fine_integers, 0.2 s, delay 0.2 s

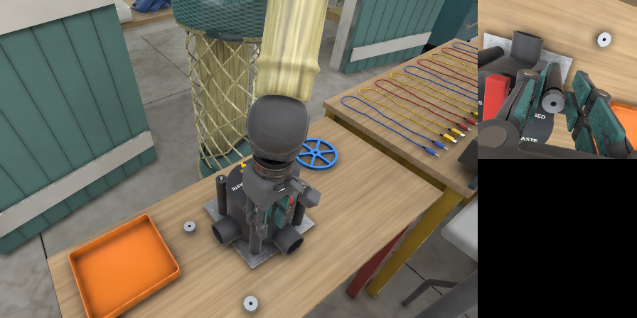R 591 -697 164, 0 -1 -100, -27 -96 1, 32. Camera 751 -974 645, -45 54 -71, 77 63 0
59121,-69748,16423,31075,-4203,4,3249

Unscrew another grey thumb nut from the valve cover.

56842,-69405,16437,31119,-4101,143,1638
